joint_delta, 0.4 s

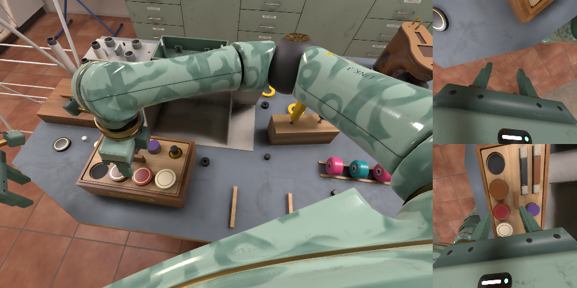R joints 79 6 -85 99 102 -102 57, 391 83 153, 5 18 -98, 92 -39 -3, 60. L joints 103 64 -119 110 108 -79 -11, 421 339 108, -2 0 -100, -98 -18 2, 53. Torso joints 350. Base. Head -20 59. Camera 125 -23 571, 48 -18 -86, -34 -94 0

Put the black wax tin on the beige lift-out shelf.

R503630479638519491697500 L498499500499499501500500 T501 B500500500 E500500
